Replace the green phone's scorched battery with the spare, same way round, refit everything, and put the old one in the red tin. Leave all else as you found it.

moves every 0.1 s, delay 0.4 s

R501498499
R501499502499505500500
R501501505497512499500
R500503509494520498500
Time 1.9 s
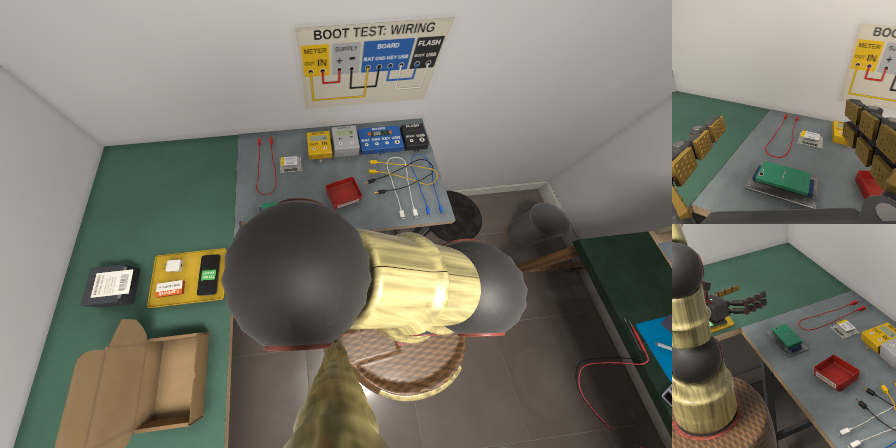C567 R456657321464507593592487536132e498550257

R500505511491525498500
R500507512488528499500
R501509513487528500460
R501510513486527502460
R500511513485526503460
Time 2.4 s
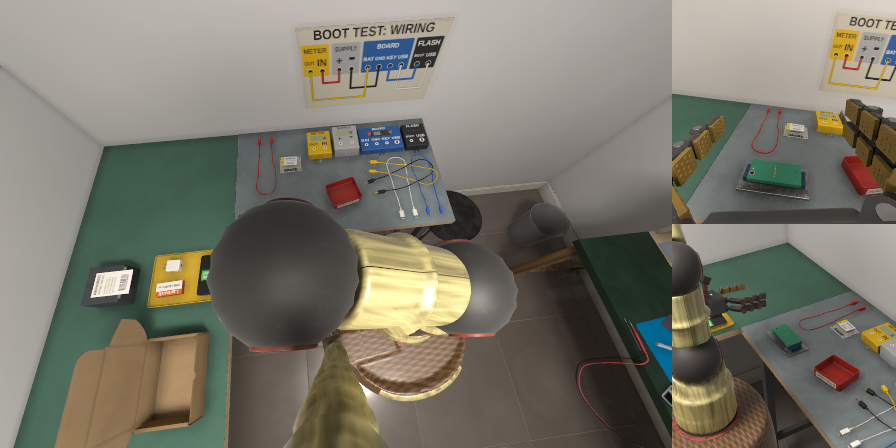C567 R455659324485513598598487516132e496550257

R500511513485525505460
R500513513485525507465
R499514513484524509500
R498514513484523510500
R499515513485523512500
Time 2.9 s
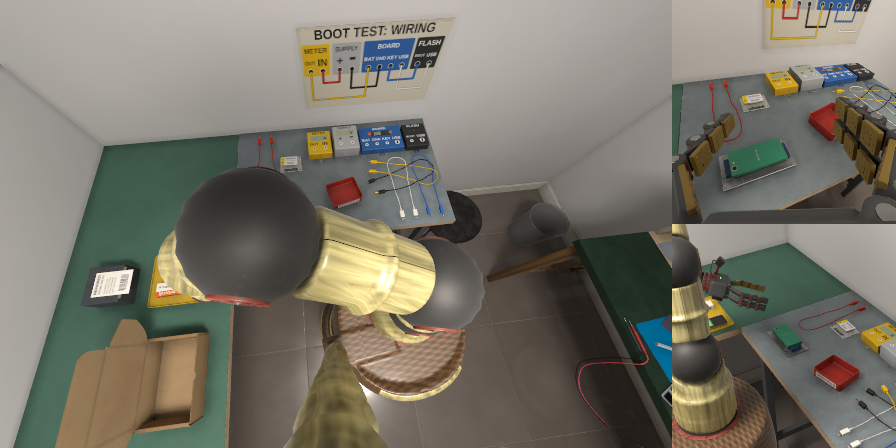C567 R455665331533538586594487469110e489550264

R499516512486523514500
R498517511487522516500
R498518511488521517500
R498519511489520519500
R497518510491520521500
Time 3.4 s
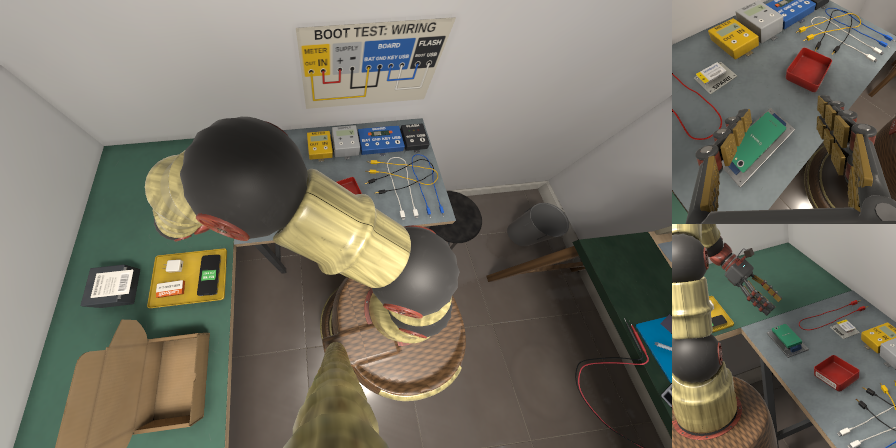C567 R454674339555567550574488434080e486552278

R498518509492520522500
R498519508494520522500
R498520507496520522500
R498520506497520523500
R499519505499516520500
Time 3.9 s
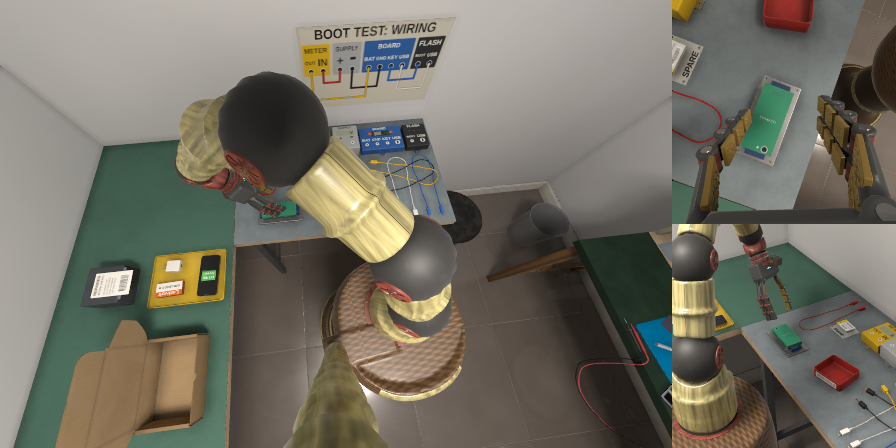C567 R452685344540591513546493411080e490552292

R500518504501511514500
R501514501501506507500
R501506499500502503500
hold
hold
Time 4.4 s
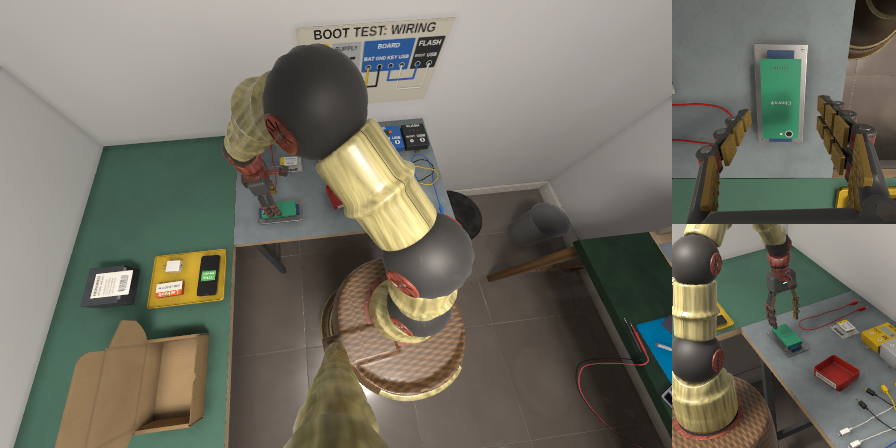C567 R449696349504600500515499401080e500551300

hold
hold
hold
R502497498
hold
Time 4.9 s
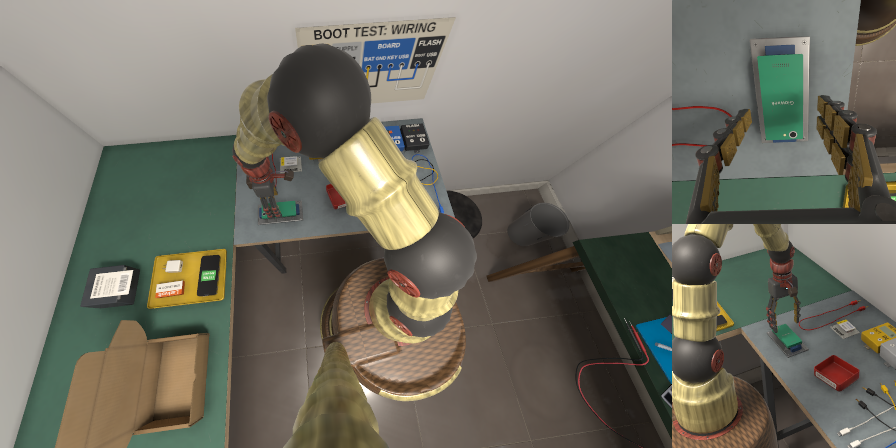C567 R450699349500600500511500401080e501552301

hold
hold
R502505500
R502511501
R503514501
R502513501
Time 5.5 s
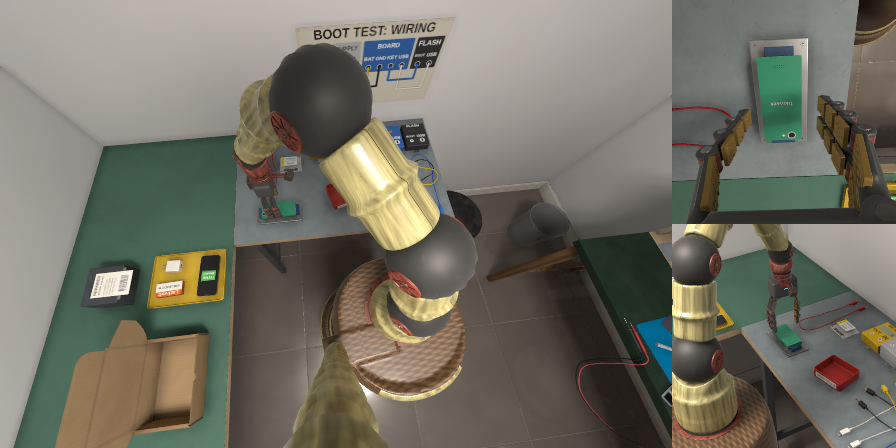C567 R450699349500600500512500401080e501552301

R502512500
R502511499
R501508499
R501505499
hold
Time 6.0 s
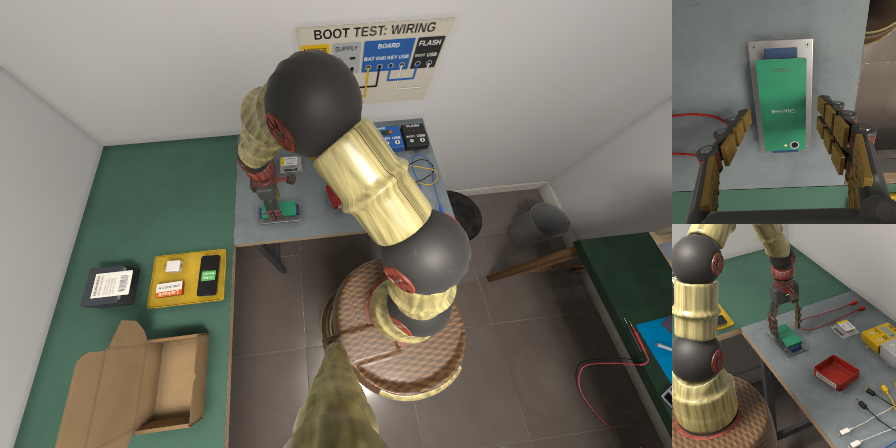C567 R450706349500600500512500401080e499555303

hold
R501498500500500500466
hold
hold
R501498499
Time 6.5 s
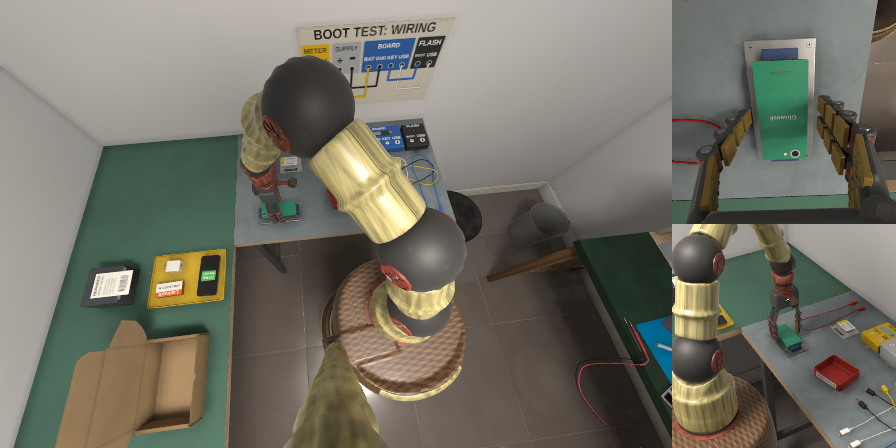C567 R451710349500600500512500401080e498557305

hold
hold
hold
hold
hold
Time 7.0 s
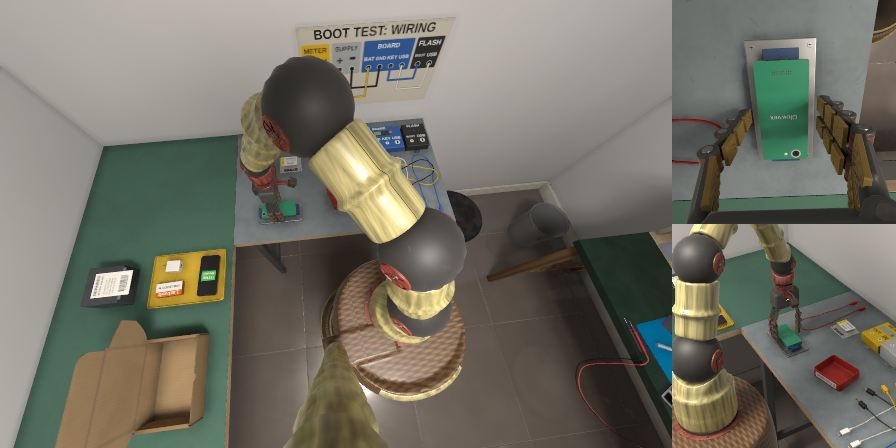C567 R450710349500600500512500401076e497557305

hold
hold
hold
R501493499
R501487499
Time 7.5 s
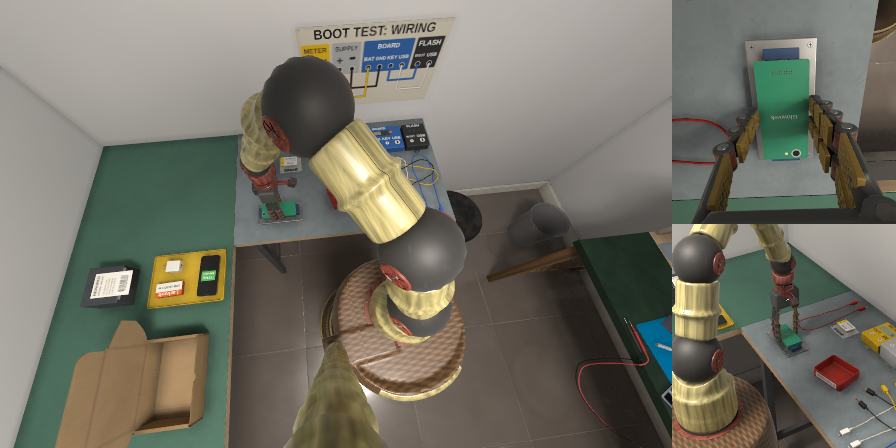C567 R450710350500600500512500401059e497557305

R501482499
R503484501
R510490513
R518494527
R525499537
R528503542
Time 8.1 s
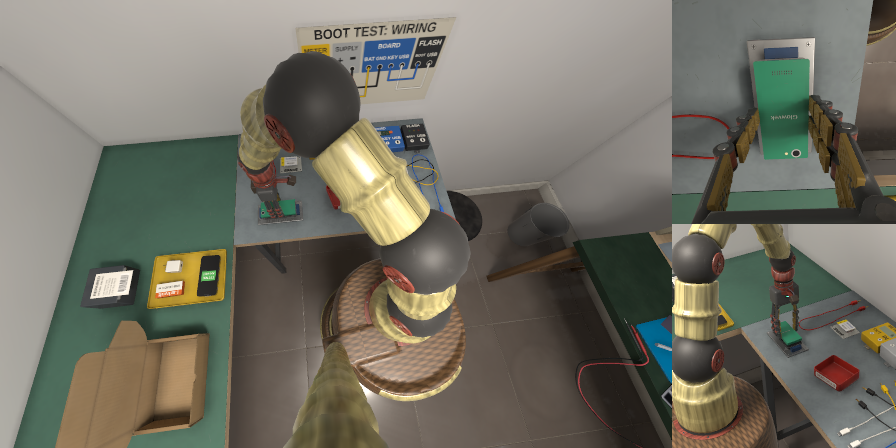C567 R450706349500600500512500401058e499555303

R529507542
R527510540
R521515531
R515516520
R508510509
